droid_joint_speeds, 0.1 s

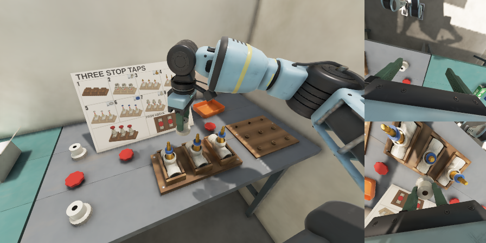R joints 129 33 -86 88 95 -97 10, 567 -177 942, 1 0 -100, -71 71 -1, 35. L joints 140 64 -80 134 -66 102 -106, 349 260 995, 0 0 -100, 0 100 0, 110. Torso joints 336. Base. Camera 217 -32 1249, 73 -29 -62, -37 -93 0

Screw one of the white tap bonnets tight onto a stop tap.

[0.30, 0.53, -0.01, 0.34, 0.24, -0.18, -0.15, 1.00, 0.08, -0.01, -0.03, -0.02, 0.04, 0.00, 0.00, 0.00, -0.013, 0.000, 0.000, 0.00]
